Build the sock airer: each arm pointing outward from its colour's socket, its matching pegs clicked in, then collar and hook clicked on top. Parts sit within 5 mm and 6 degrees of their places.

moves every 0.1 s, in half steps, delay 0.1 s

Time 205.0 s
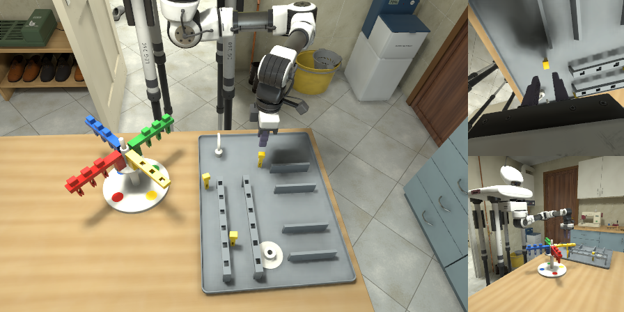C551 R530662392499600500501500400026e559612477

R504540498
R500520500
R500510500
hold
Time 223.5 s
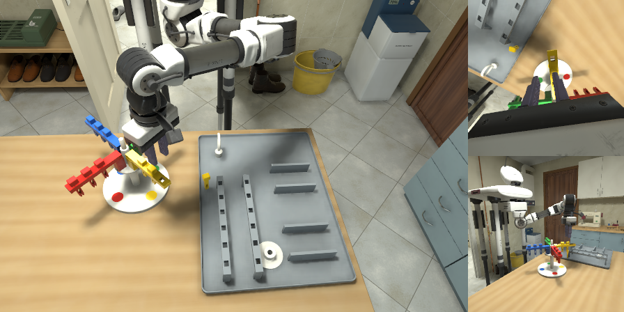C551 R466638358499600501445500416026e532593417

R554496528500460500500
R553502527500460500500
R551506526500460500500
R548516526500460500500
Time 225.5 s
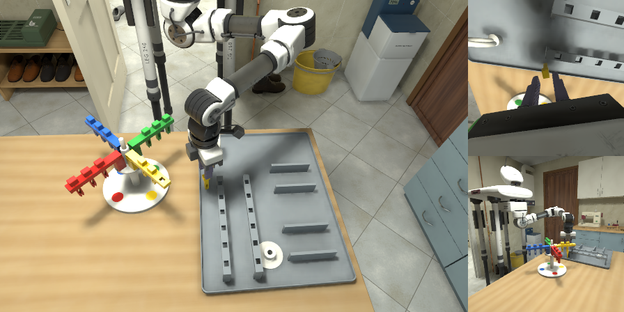C551 R491670370500600500546500411026e549600439

hold
R500504500500502500500
R500510500500504500500
R500520500500508500500
R500526500500508500500
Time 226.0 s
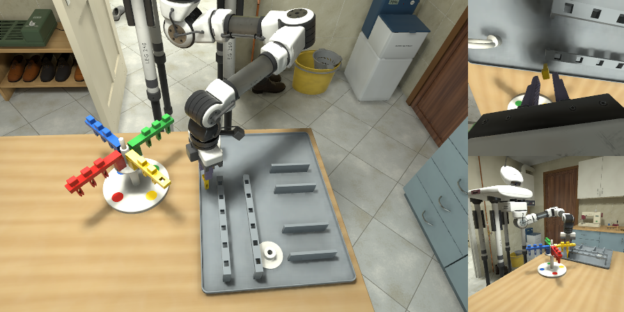C551 R491671370500600500544500410026e549600439

R500526500500506500500
R499520502
R502512501
R502504501
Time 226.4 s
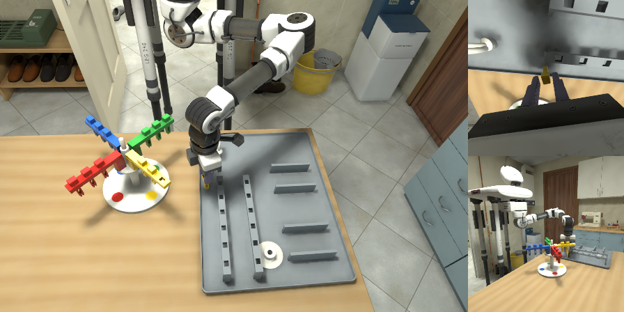C551 R491676371500600500540500409026e549603438

hold
R500500500500500500474
hold
hold
hold
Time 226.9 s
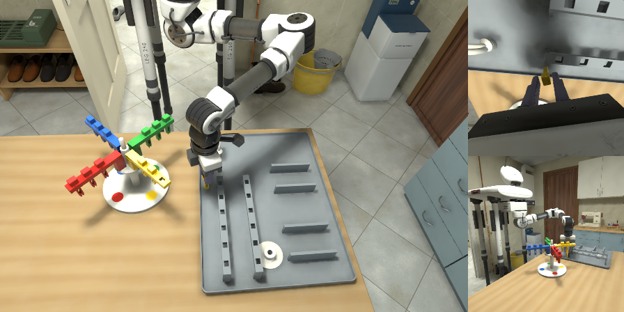C551 R491676371500600500540500409020e549603438

hold
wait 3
R500488500
R500472500
R500450500500508500500
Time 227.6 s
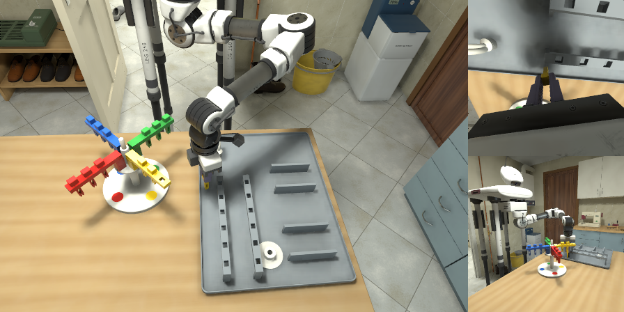C551 R491675371500600500540500409014e549603438

R498432499500518500500
R497426498500528500500
R494430498500534500500
R494436495500538500500
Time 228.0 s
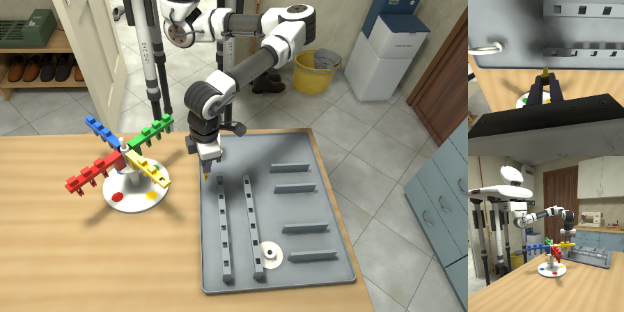C551 R491665370500600500533500406014e549597440

R491436493500538500500
R489436491500538500500
R486438489500538500500
R483440483500540500500
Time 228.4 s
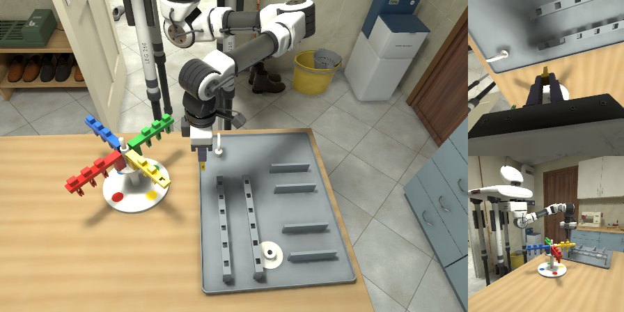C551 R489649369499600500503500400014e547593439

R478442480500540500500
R472448475502538501500
R467454471502538501500
R462464464500538500500
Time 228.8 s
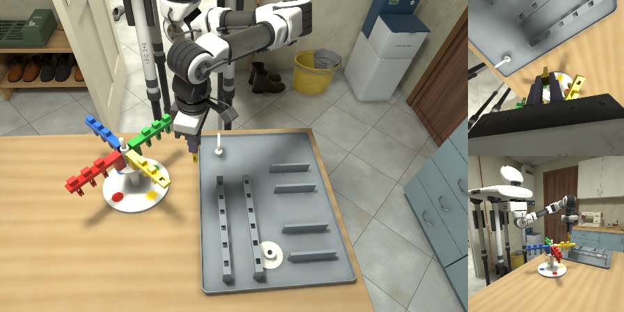C551 R484637365499600500475500403014e543591433

R457472461500538500500
R454478458500538500500
R454482458500536500500
R454492458500530500500
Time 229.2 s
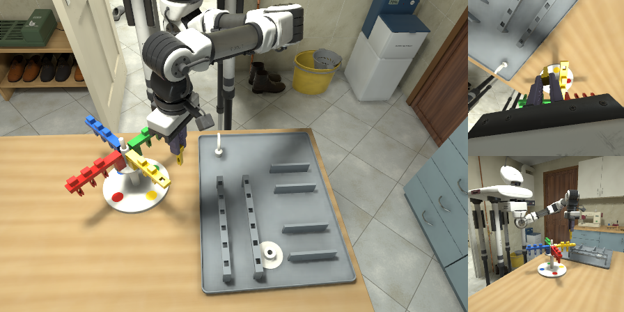C551 R476631357498600502450501414014e535590423

R457504461500522500500
R472516475500512500500
R488522490
R498518499
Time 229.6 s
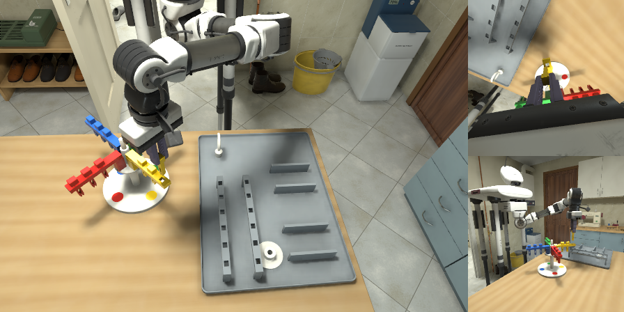C551 R468631349499600502436501423014e527591414

R500510500
hold
hold
hold
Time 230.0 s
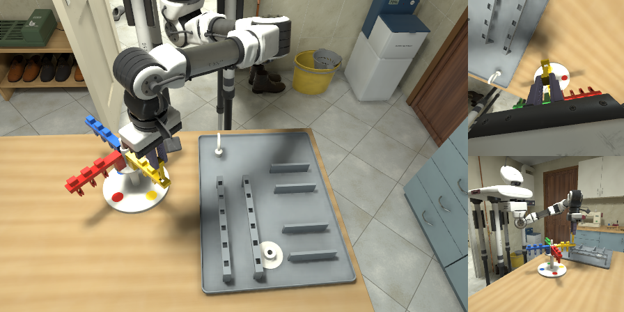C551 R467633349499600502436501423014e528592414

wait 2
R500504500
R499510502
R499516502
R499518502
R500514500
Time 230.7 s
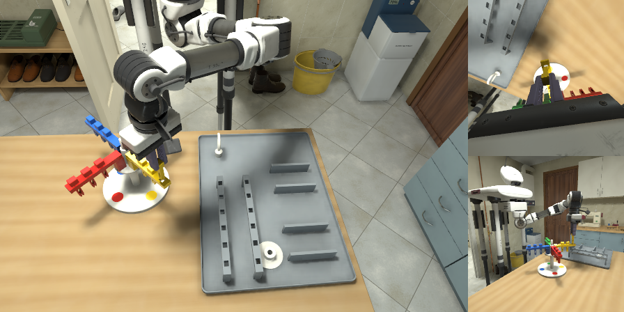C551 R467635349499600502436501423014e528593414

hold
hold
hold
R499520502
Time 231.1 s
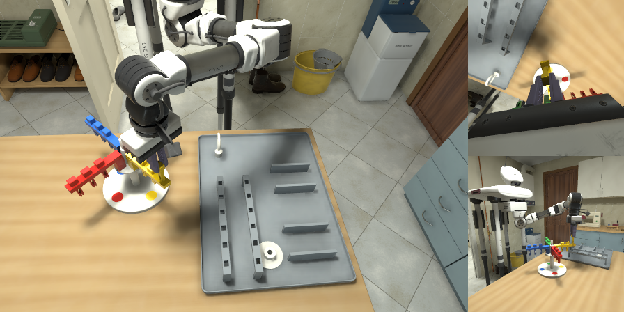C551 R467637349499600502436501423014e528594414

R499540502
R500552500
R500552500
R500548500
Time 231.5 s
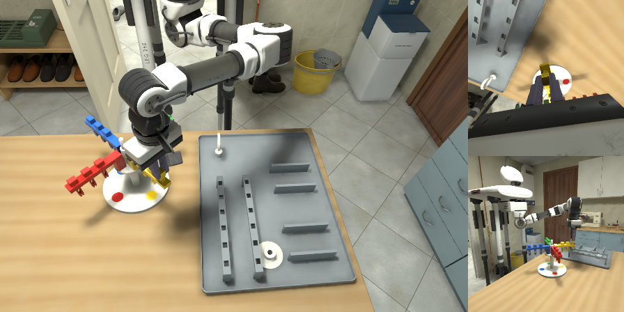C551 R467644350498600502436501423014e529597413

R500544500
R500530500
hold
hold
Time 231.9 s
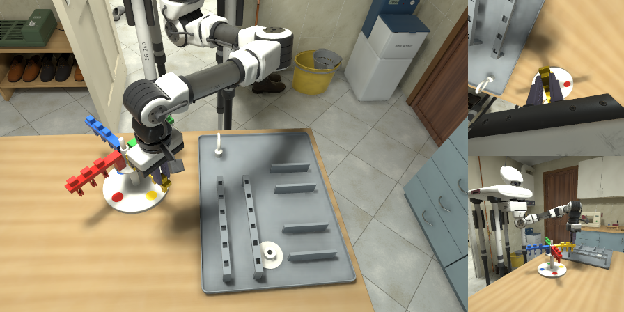C551 R467649350498600502436500423014e530600413

R500510500
R500502500498500499512
R500502500
hold
hold
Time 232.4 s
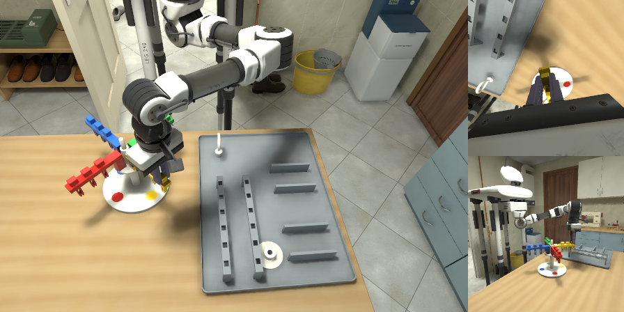C551 R467649350498600502436500423014e531599413

hold
R500498500
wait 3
R500488500
R501474498
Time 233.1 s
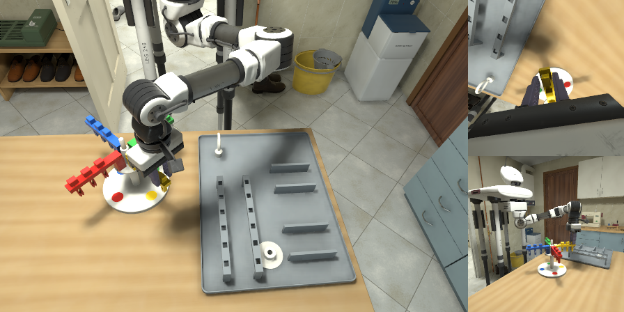C551 R467649350498600501436500423026e531599413

R512462494
R530458488500498500517
R561472475500490500500
R586490463500482500500
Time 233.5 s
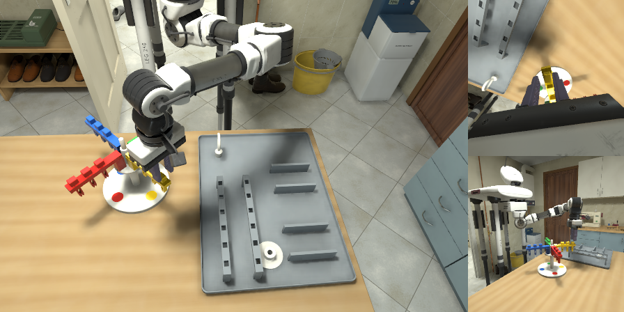C551 R470642349498600501436500423026e530596414

R601508457501476498500
R603516454500474497500
R606520454498472499500
R605522456498472499500
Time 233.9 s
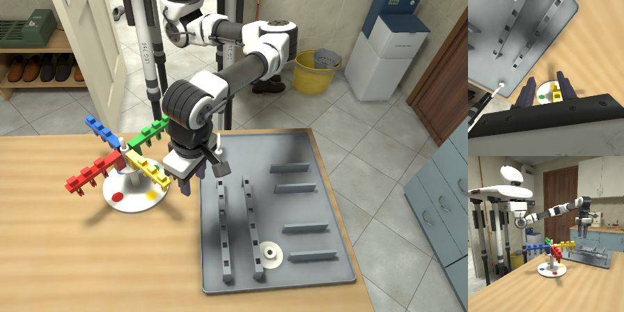C551 R489642340499600502449501414043e533597417

R605524456498472499500
R602528456498472499500
R601536457498472499500
R598546458498472499500
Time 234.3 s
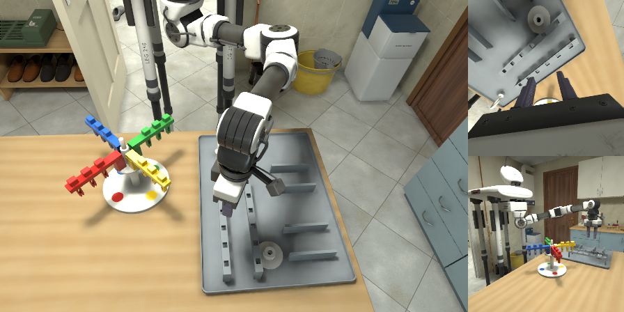C551 R510647331499600500467500406043e535601417

R588560460500472497500
R576572466500474497500
R556580475498478499500
R534580483498486499500
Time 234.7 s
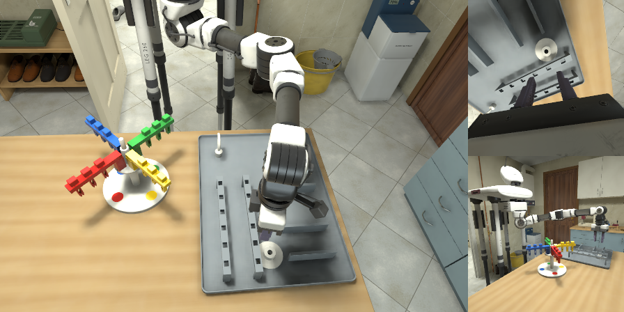C551 R529659323500600500486500401043e532607413

R515562491
R504542495500498500500
R498522499
R500510500
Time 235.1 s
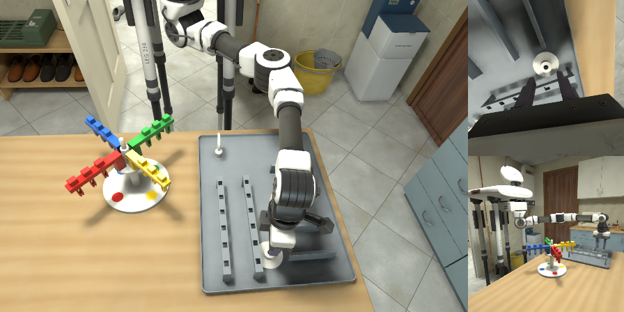C551 R534672321500600500493500400043e532614411

R500502500
R500502500
hold
hold
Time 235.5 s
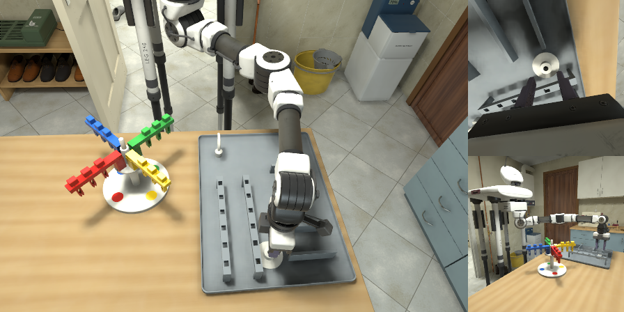C551 R534673321500600500493500400043e532615411

hold
R500508500
R500518500
R502534501
R503546500
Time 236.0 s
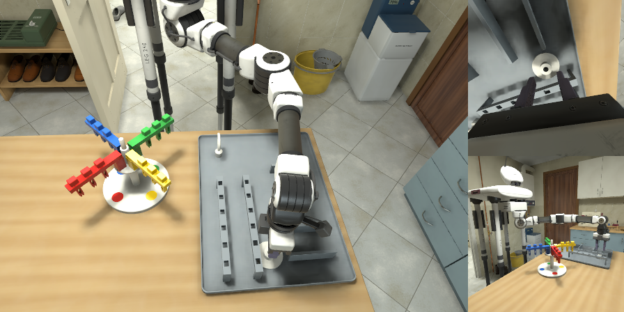C551 R534674321500600500493500400043e532616411

R501552498
R498550499
R500538500
R500526500
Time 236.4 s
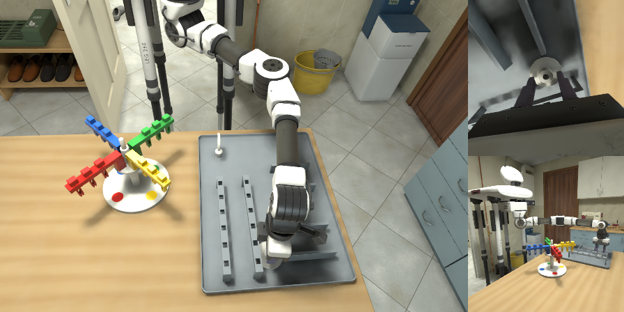C551 R534685321500600500493500400043e532620411

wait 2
R500500500
R500500500500500500460
R500500500500500500460
R500500500500500500460
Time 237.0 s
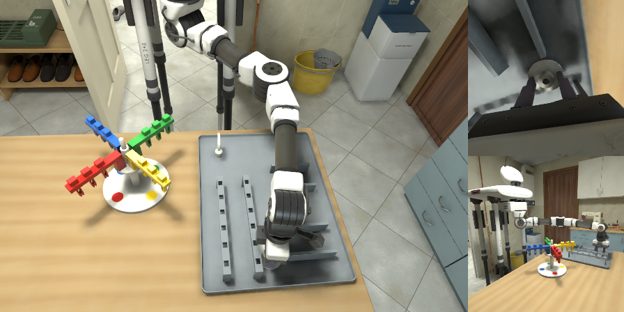C551 R534688321500600500493500400043e532622411

hold
R500500500500500500468
hold
hold
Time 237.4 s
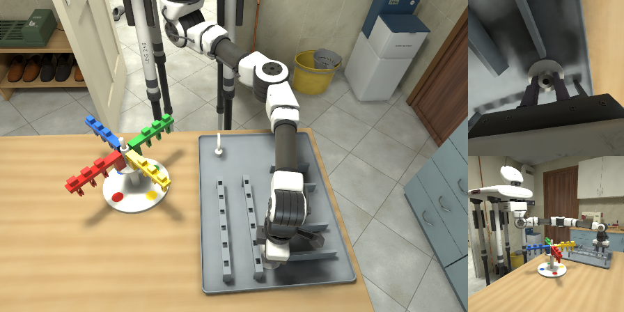C551 R534688321500600500493500400028e532622411

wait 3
R505490504
R508480506
R509468507
R509460507
R506442505
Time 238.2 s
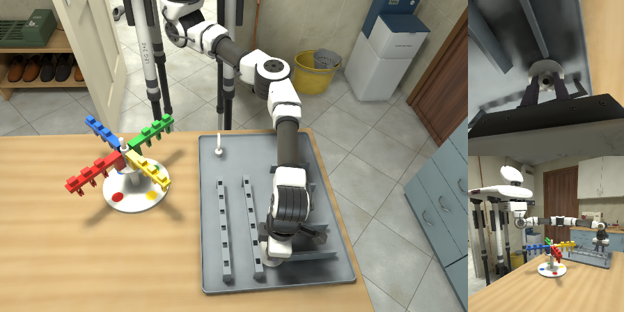C551 R535685322500600500493500400028e533620412

R499426504
R487406507500498500500
R478394511500496500500
R468390518
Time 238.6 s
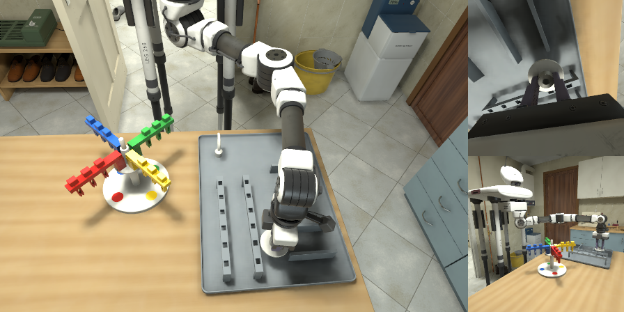C551 R535670323500600500494500400028e534613414

R458394523500496500500
R446404529
R434412534502496501500
R422426540502496501500
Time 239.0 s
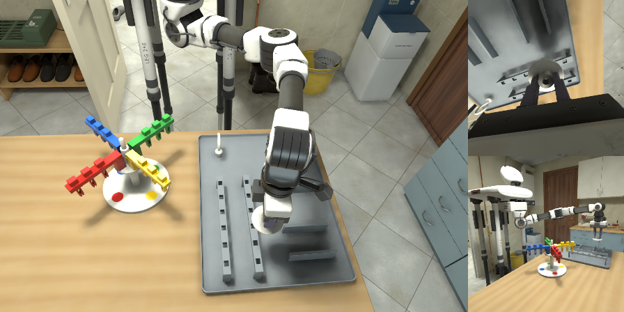C551 R526648327500600499496499400028e535601417

R413438545502496501500
R404452549500496500500
R400464551502496501500
R399474553502496501500
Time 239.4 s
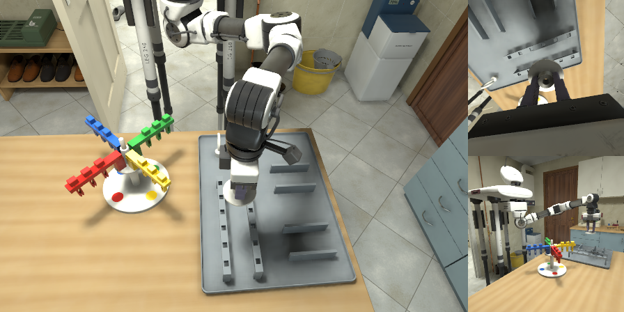C551 R509635336500600500499500400028e536593421

R398484551502496501500
R396490553500494500500
R394494553
R395494554502496501500
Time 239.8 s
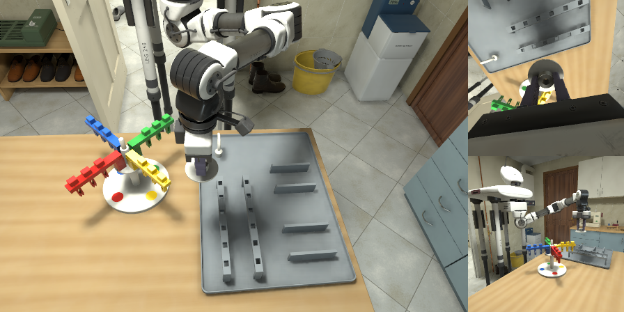C551 R488631347500600500503500400028e535588423

R396496553502496501500
R396496553502496501500
R396496553502496501500e473500470
R396496553502496501500e469504465
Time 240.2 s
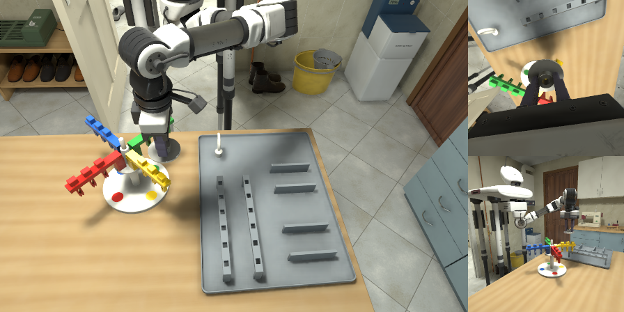C551 R466630359501600500506500400028e530584421

R398500551e463496466
R408508547500498500500e463490470
R425518540e469510468
R453526524e484528472
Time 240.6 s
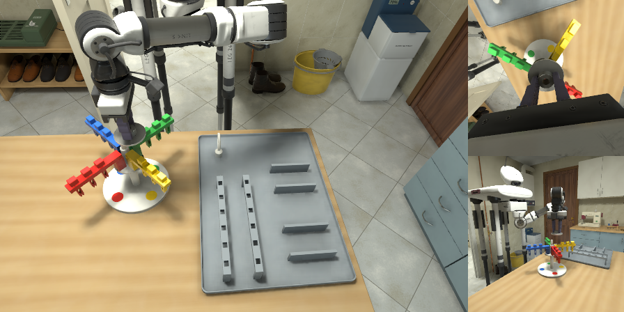C551 R446630369501600501508500400028e523583414

R480528509e498534480
R497520500e505524491
R500510500
hold
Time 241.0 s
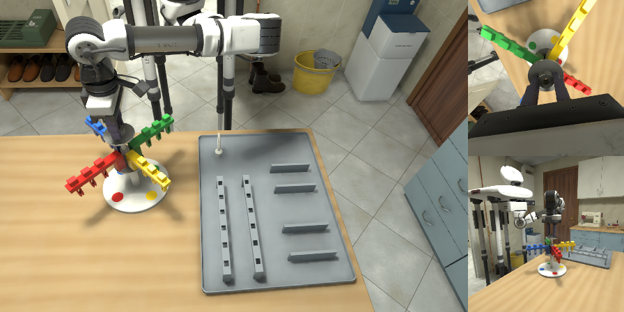C551 R440635372500600501508501400028e521589409

hold
hold
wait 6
R501506498
R501512498
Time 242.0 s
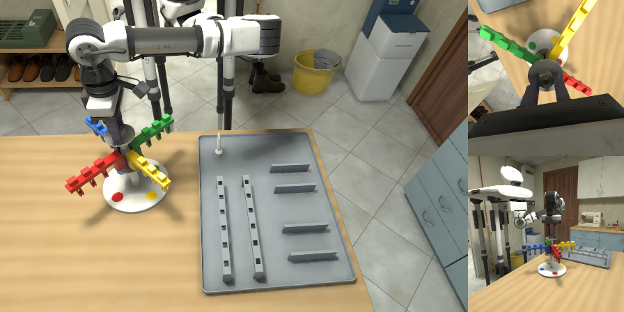C551 R440635372500600501508501400028e521589409

R501518498
R500520500
R500514500
hold
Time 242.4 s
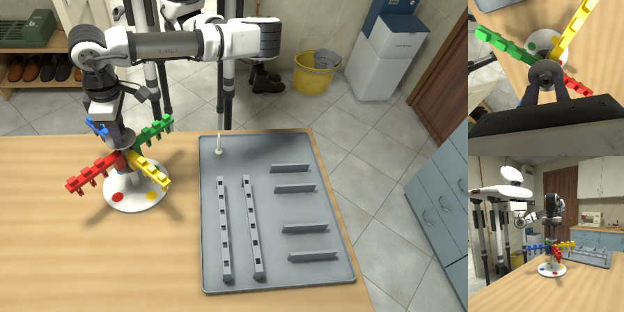C551 R440639372500600501508501400028e521590409

hold
hold
R500516500
R500532500
R500540500
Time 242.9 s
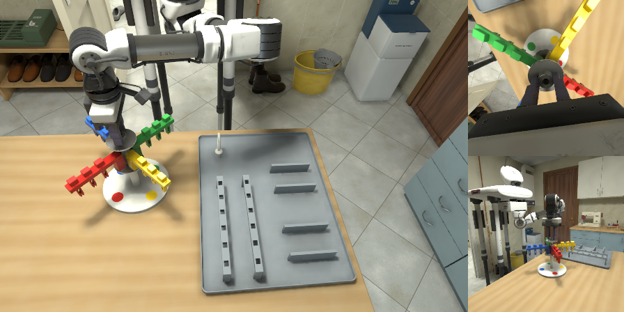C551 R440639372500600501508501400028e522591409

R500540500499500502500
R500534500
R502530501
R501532498
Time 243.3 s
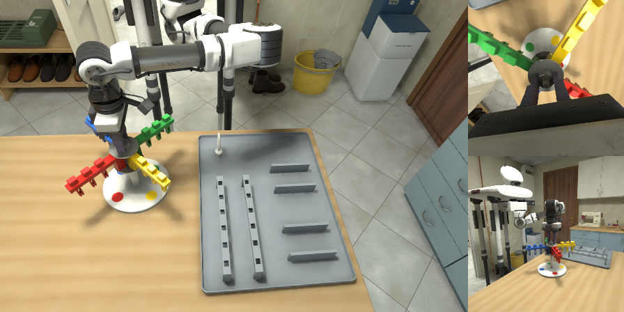C551 R440646372500600500508500400028e523594408

hold
hold
hold
R501510498
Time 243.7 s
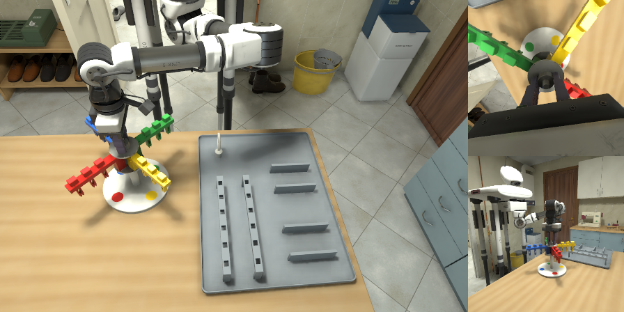C551 R440647372499600500509500400028e523595408

R501498498
R500494500
hold
hold
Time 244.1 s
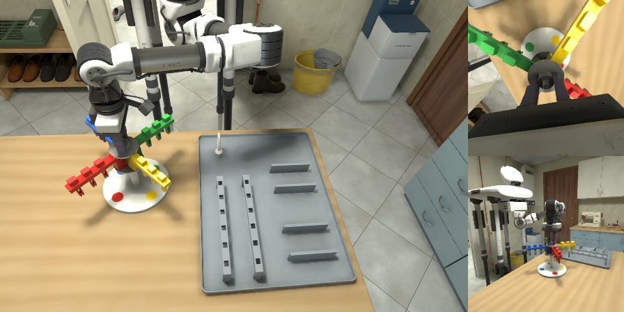C551 R440647372500600500508500400028e523594408

R500494500501500498513
hold
hold
hold
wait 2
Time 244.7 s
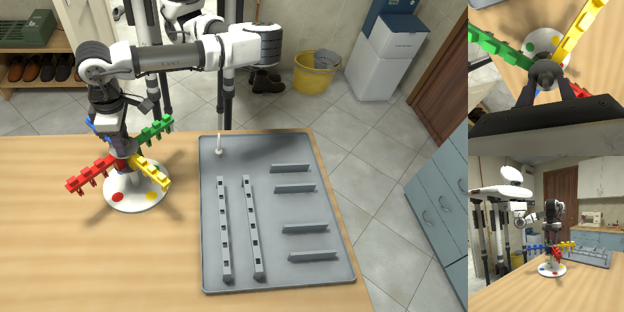C551 R440646372500600500508500400041e522594408

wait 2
R500490500
R503476500
R506458502
R512450507500504500487
